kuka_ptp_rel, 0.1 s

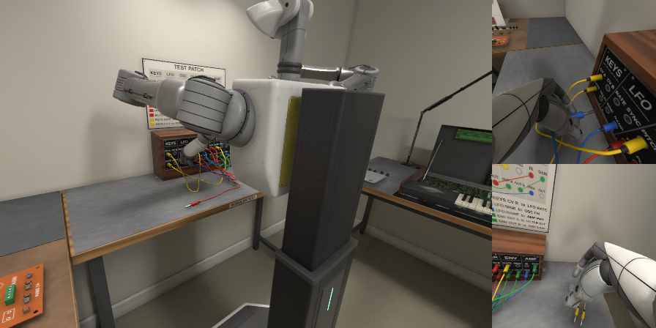R joints 136 110 -122 123 -98 65 -107, 495 -383 334, 13 23 -96, 88 -48 0, 5, tips 17 35 122, 18 67 124, 7 47 80, -11 44 72. L joints 92 29 -92 101 -113 94 16, 578 25 109, 52 -25 -82, 0 -96 29, 0, tips 18 -40 122, 19 -62 123, 7 -49 68, -12 -47 60. Torso joints 750. Base. Camera -347 495 451, 70 -64 -32, -65 -75 6

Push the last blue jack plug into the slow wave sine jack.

R: GRIP(5.6)
L: PTP_REL {A1 -0.55, A2 -0.29, A3 -0.34, A4 -1.10, A5 -0.60, A6 -0.68, A7 -0.54}
L: GRIP(0.4)
